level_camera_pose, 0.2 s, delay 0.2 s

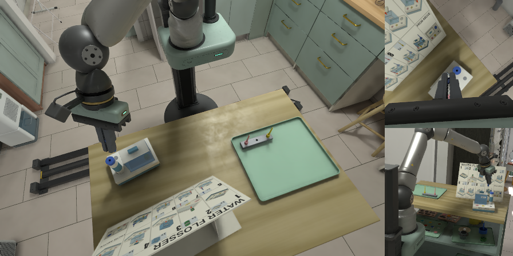R -221 424 206, -11 91 -39, -96 1 27, 3. Base. Camera 605, -4 86 51, 100 5 0
R445606302489591461404501527003 B500500500

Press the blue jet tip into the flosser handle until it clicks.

R439610300488591461405501530000
